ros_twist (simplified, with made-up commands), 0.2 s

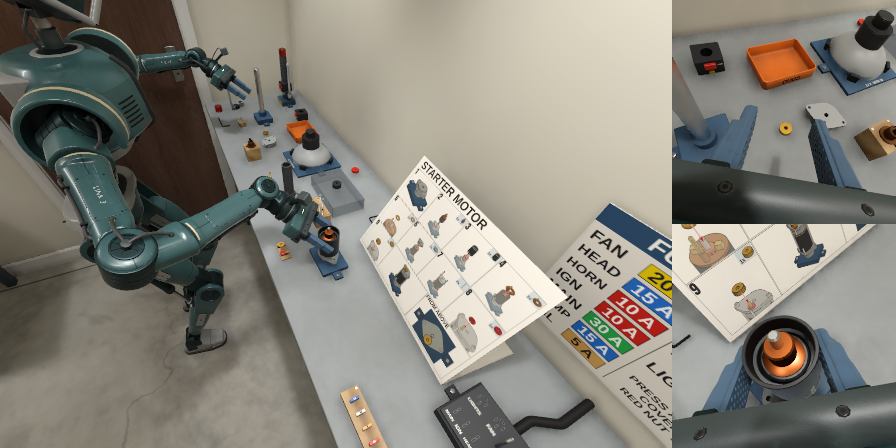R 525 -453 87, 67 -45 -59, -56 -83 0, 55. L 455 334 163, 71 -41 -57, -50 -86 0, 49. Base. Camera 330 -933 673, 28 64 -71, 93 -37 3

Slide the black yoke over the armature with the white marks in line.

right_twist: {linear: {x: 0.001, y: 0.000, z: -0.004}, angular: {x: 0.00, y: 0.00, z: 0.00}}
right_gripper: {position: 0.070}
left_twist: {linear: {x: 0.000, y: 0.000, z: 0.000}, angular: {x: 0.00, y: 0.00, z: 0.00}}
left_gripper: {position: 0.049}
cmd_vel: {linear: {x: 0.000, y: 0.000}, angular: {z: 0.00}}
